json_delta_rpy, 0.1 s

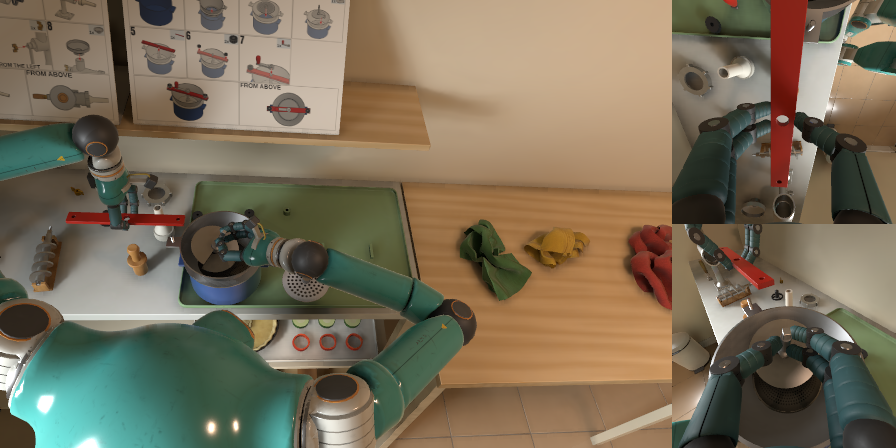R 396 62 167, 29 86 -43, 95 -32 -1, 4, tips 0 -10 145, 12 13 146, -12 9 146. L 374 267 196, -1 0 -100, -97 -24 0, 20, tips 0 18 145, 12 -20 146, -12 -20 146. Base. Camera -162 -180 1033, 61 1 -79, 18 -98 13

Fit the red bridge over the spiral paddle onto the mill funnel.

{"right": {"position": {"x": 1.3, "y": -0.6, "z": -0.4}, "rotation": {"roll": -1.3, "pitch": -0.3, "yaw": 3.5}, "grip": 0.00}, "left": {"grip": 0.04}}
